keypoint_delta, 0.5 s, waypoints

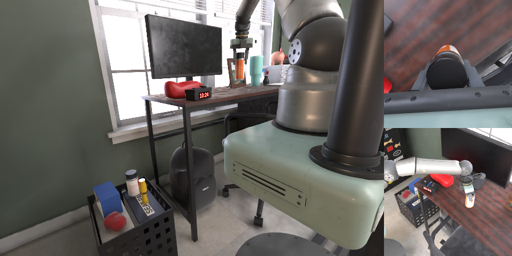R 275 -52 1064, 0 98 18, 100 0 0, 51. Base. Camera 872, -2 29 96, 100 6 0

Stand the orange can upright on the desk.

R500513499505500500493500500
